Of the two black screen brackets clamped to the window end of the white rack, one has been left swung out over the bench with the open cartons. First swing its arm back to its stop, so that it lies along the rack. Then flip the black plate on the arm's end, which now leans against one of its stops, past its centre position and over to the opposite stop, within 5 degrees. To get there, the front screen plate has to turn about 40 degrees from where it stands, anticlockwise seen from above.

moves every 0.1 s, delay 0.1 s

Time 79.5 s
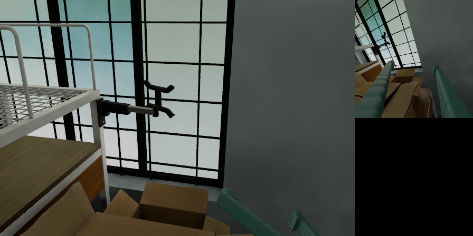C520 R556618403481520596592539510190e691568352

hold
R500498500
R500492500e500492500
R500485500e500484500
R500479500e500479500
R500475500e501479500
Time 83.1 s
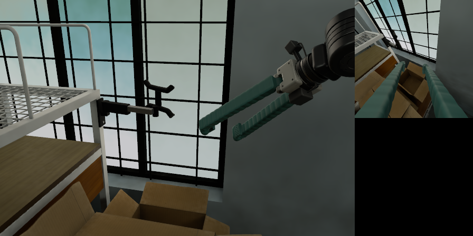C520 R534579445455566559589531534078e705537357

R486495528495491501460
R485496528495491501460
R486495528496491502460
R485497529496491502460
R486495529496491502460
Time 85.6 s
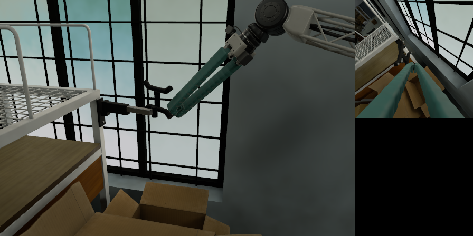C520 R500576477433572519566546559000e667543386

R482500460
R477500458
R472500458
R469500460
R467500463
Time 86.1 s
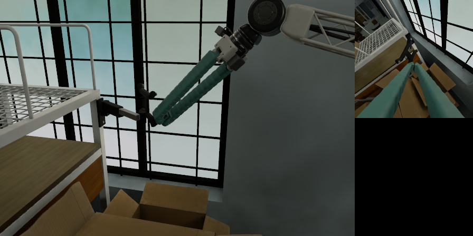C520 R488576456433572519567546559000e666542378

R464500466499499501500
R461500469
R458501472499499502500
R455501476
R454500480500499502500
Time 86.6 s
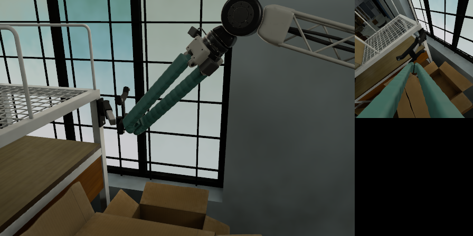C520 R468576438433572519567546559000e653545377

R452501485500499502500
R453500489500499503500
R455501493
R462500496
R469501500500499502500
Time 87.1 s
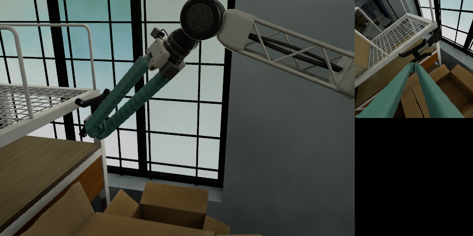C520 R443576431432571519566547559000e630554379

R477500501500499503500
R484499502
R489499502
R490500502
R493500501
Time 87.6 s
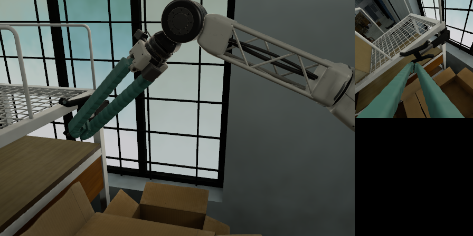C520 R434576431430569519564548560000e618561381

R494502502
R495503502
hold
hold
R502504499
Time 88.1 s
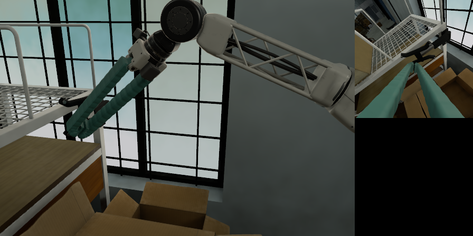C520 R433575430430569519564549560000e617561381

R509504497
R520503499
R528499505500501500500
R527498516
R519500525500501499500
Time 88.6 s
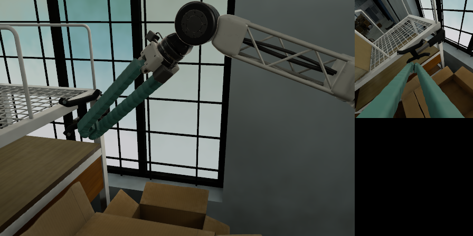C520 R442576432429568520564549559000e628555379

R511502532
R506499530500501499500
R501500526
R497500520
R496500517500501500500
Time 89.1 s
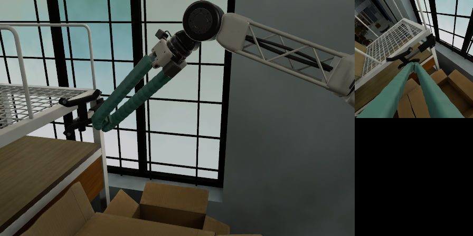C520 R445576446430569520565549559000e630555384

R494500516
R492501516
R490502516
R491502513
R491502511
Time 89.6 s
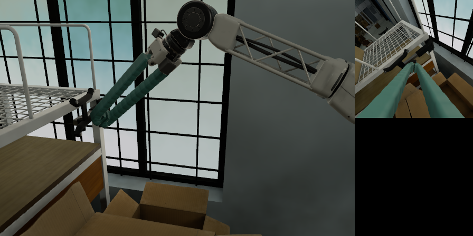C520 R442576454430569520565549558000e623560390

R492502508
R493502506
R494502504
hold
hold
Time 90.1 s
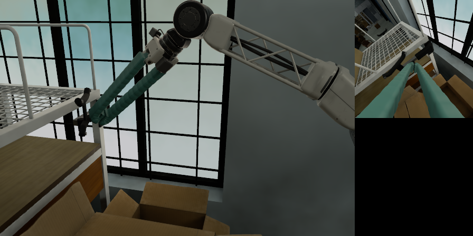C520 R440575458430569520565549558000e619563393

hold
R502503499
R509503497500501499540
R520499494500501500540
R528496491500500500540
R533493491500500500540
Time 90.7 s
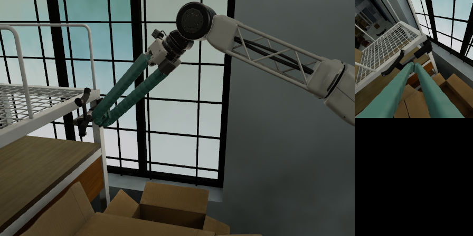C520 R444576457431569521565549558000e625559390

R531495492500500499540
R533492492500500499540
R533491491500500499540
R532490492500500499540
R531489492500500499540
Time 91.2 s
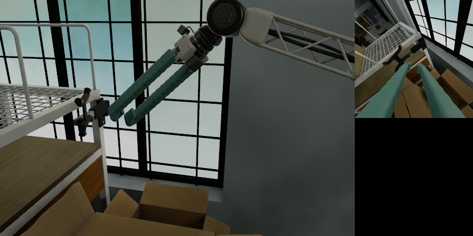C520 R461572452430568521565549558037e645549383

R529489493500500498540
R526489493499500498540
R520492496499500499540
R514495497500500499540
R507497498500500499540
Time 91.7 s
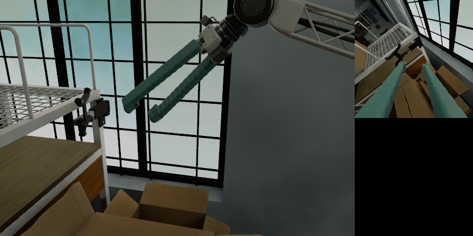C520 R476567449430568521565549558082e658544378

R501499499500500499540
R499501500500500499540
R500500499500500500540
R501500500500500500540
R501500500500500500540
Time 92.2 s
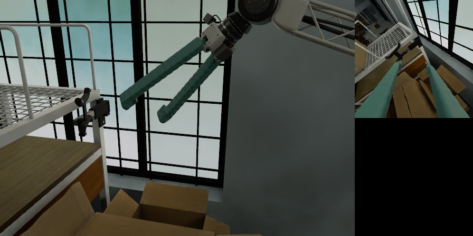C520 R478566448431569521565548558131e659544378

R499501501500500500540
R500499500500500500540
R500499500500500500536
hold
hold
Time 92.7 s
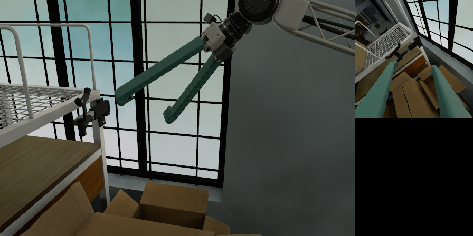C520 R478566448431569521565548558172e659544378

hold
hold
hold
hold
hold
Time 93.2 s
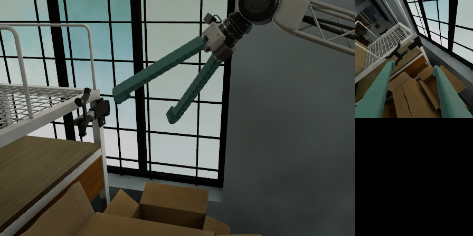C520 R478566448431569521565548558190e659544378

hold
hold
hold
hold
